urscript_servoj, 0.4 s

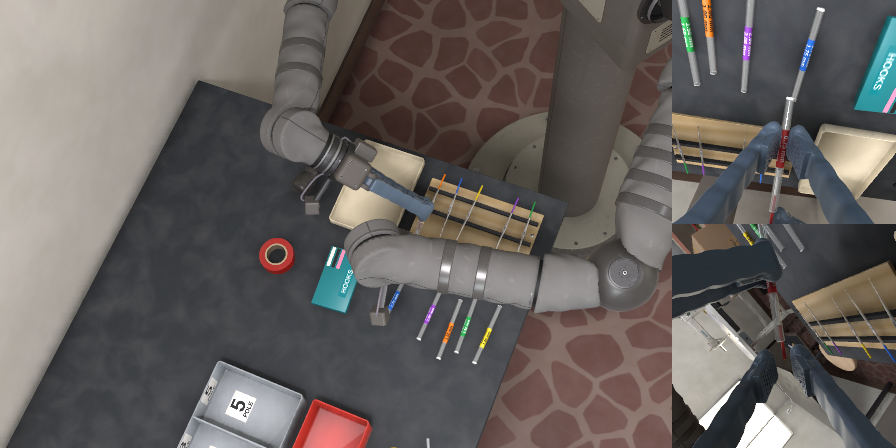R joints 63 14 -69 72 -89 91 15, 471 126 941, -48 71 -51, -15 -64 -76, 14. L joints 73 37 -76 84 -125 116 42, 534 176 896, -25 -18 -95, 57 -82 0, 6. Camera 746 683 2447, -9 -38 -92, -84 53 -13
servoj([1.0987, 0.2400, -1.2115, 1.2618, -1.5511, 1.5843, 0.2598]) # right
rq_move(226) # right
servoj([1.2699, 0.6371, -1.3277, 1.4590, -2.1860, 2.0293, 0.7359]) # left
rq_move(242) # left

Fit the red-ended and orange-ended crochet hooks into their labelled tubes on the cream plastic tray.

servoj([1.0939, 0.3308, -1.2201, 1.4812, -1.6045, 1.5287, 0.3857]) # right
servoj([1.2705, 0.6367, -1.3283, 1.4589, -2.1862, 2.0301, 0.7358]) # left
rq_move(246) # left
